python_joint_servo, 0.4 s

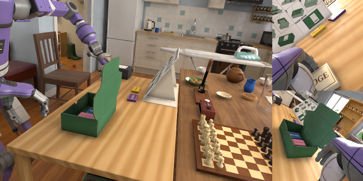R joints 138 81 -140 109 -41 21 114, 461 -284 913, 18 20 -96, 64 72 27, 52, tips 15 13 125, 21 80 125, 4 80 125, -13 81 122. L joints 49 94 -71 100 50 -7 40, 375 487 795, 1 0 -100, -100 3 -1, 50, tips 16 -11 124, 21 -76 126, 4 -76 125, -13 -77 122. Torso joints 438. Base. Camera 879 -705 1230, -22 91 -36, 96 27 11
right.servo_j([2.412, 1.420, -2.446, 1.894, -0.722, 0.366, 1.988])
right.gripper.move(0.052)
right.move_thumb(0.015, 0.013, 0.125)
right.move_index(0.021, 0.080, 0.125)
right.move_middle(0.004, 0.080, 0.125)
right.move_ring(-0.013, 0.081, 0.122)
left.servo_j([0.856, 1.644, -1.239, 1.743, 0.867, -0.121, 0.706])
left.gripper.move(0.050)
left.move_thumb(0.016, -0.011, 0.124)
left.move_index(0.021, -0.076, 0.126)
left.move_middle(0.004, -0.076, 0.125)
left.move_ring(-0.013, -0.077, 0.122)
torso.move(0.438)
base.move(0.000, 0.000, 0.000)

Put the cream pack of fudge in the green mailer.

right.servo_j([2.411, 1.421, -2.446, 1.894, -0.721, 0.367, 1.986])
right.move_middle(0.004, 0.079, 0.125)
right.move_ring(-0.013, 0.080, 0.122)
left.servo_j([0.806, 1.700, -1.165, 1.792, 0.986, -0.136, 0.616])
left.gripper.move(0.035)
left.move_thumb(0.016, -0.030, 0.122)
left.move_index(0.021, -0.064, 0.124)
left.move_middle(0.005, -0.068, 0.124)
left.move_ring(-0.013, -0.074, 0.122)
